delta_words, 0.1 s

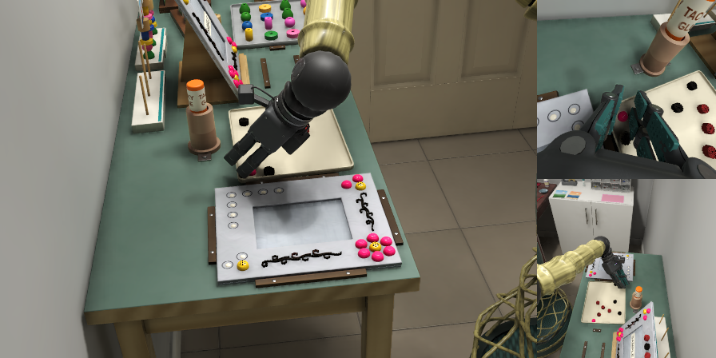R -81 656 978, -55 77 33, 51 0 86, 20. Camera 1510, -4 58 81, 100 6 0

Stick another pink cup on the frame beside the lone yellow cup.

R right 0 tipaway 0 close 10
